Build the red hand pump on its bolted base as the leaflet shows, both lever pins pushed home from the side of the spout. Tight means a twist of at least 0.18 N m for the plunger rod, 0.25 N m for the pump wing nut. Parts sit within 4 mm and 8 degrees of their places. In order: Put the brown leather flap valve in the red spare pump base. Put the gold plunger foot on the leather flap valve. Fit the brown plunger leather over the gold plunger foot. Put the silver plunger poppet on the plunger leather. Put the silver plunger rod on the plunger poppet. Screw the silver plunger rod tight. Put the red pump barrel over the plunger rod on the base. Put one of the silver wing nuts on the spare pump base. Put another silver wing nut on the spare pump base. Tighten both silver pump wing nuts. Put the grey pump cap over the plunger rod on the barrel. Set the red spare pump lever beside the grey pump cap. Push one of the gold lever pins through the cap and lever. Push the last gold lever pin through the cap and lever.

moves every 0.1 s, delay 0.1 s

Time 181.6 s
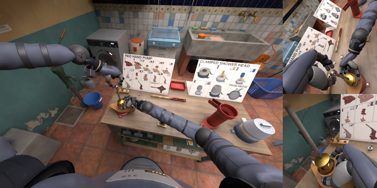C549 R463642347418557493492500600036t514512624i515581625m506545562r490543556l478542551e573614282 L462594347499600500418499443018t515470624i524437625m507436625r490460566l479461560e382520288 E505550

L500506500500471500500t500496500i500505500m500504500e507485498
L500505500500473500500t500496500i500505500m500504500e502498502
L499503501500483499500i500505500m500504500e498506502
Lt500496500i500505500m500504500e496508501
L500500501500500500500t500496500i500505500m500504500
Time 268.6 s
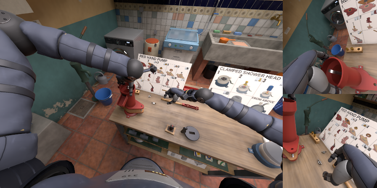C550 R540625344460592500467486593017t515524624i515570625m506543575r490540566l479539559e625579265 L478598345489599496543501410085t516502625i524402625m507402625r490457556l478458551e420519313 E505550

L500500498
L500500497
L500501497
L500502498
L500501498
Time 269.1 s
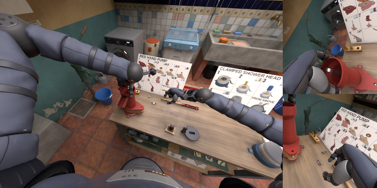C550 R540625344460592500467486593017t515524624i515570625m506543575r490540566l479539559e625579265 L478602345488599496543502410085t517502625i524402625m507402625r490457556l478458551e421521314 E505550

L500499498
L501497498
hold
hold
hold
L501497499
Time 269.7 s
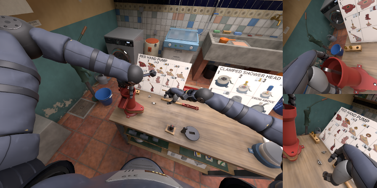C550 R540625344460592500467486593017t515524624i515570625m506543575r490540566l479539559e625579265 L478604345488599496543502410085t516502625i524402625m507402625r490457556l478458551e421522314 E505550

L501499499499500501500
L502502499499500502500
L503503499
L503503498500500501500
L502504498500500501500t500469500i499516502m499516499
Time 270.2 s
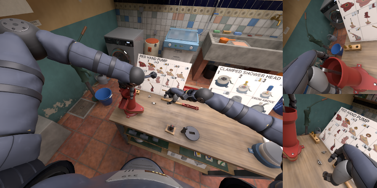C550 R540625344460592500467486593017t515524624i515570625m506543575r490540566l479539559e625579265 L478607345487599496543502410085t516502625i524402625m507402625r490457556l478458551e423524315 E505550

L501501499t500490501i500505501m500505500
L500500498t500501500i500499500m500499500e503496499
Lt500502500i500498500m500498500e502497499
Lt500503500i499498500m500497500
Lt500503500i499500501m500497500
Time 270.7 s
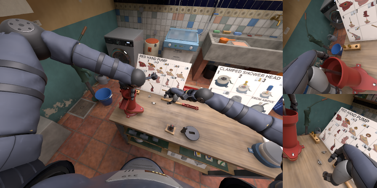C550 R540625344460592500467486593017t515524624i515570625m506543575r490540566l479539559e625579265 L479608346486599496543503410090t517505625i524399625m507400625r490457556l478458551e425524316 E505550

Lt499506499i499497500m500494500r500501502l501502502
Li500496499r500502506l501503504
Lt499504499i500497499m500497500r500501504l500501504
Ll500501503
Lr500500502
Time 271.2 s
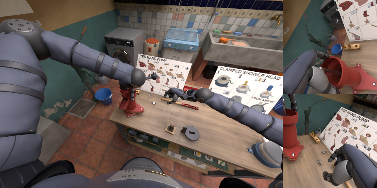C550 R540625344460592500467486593017t515524624i515570625m506543575r490540566l479539559e625579265 L479608346486599496543502410096t516511623i524393624m507393625r490459561l478460554e425524316 E505550

Ll501500502
Li500501500r500500502l501500502
Lr500500502
Lr500500502l500500502
L500500501r500500502
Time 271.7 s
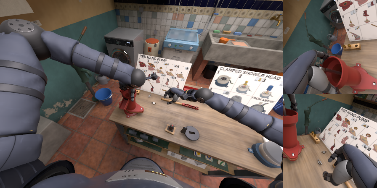C550 R540625344460592500467486593017t515524624i515570625m506543575r490540566l479539559e625579265 L479608345486599496543502410096t515512623i524394624m507393625r490459564l479461557e425524316 E505550

L500501502i500500501l500500502
Lr500501501
Lr500501501
hold
hold
R496502503502498497500 L500493499
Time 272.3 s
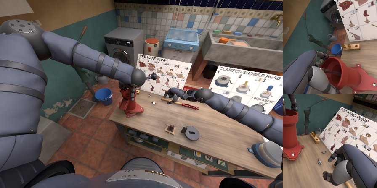C550 R540625344460592500467486593017t515524624i515570625m506543575r490540566l479539559e625579265 L479608346486599496543502410096t515512623i524394624m507393625r490460566l478461560e425524316 E505550

R491505508504495492500 L500485499
R484510517507491487500 L499474500
R478514526509487482500 L496468501500501500500
R473517533511486479500 L482476501501503497500
R470517537512485478500 L467491500502505495500e456495482
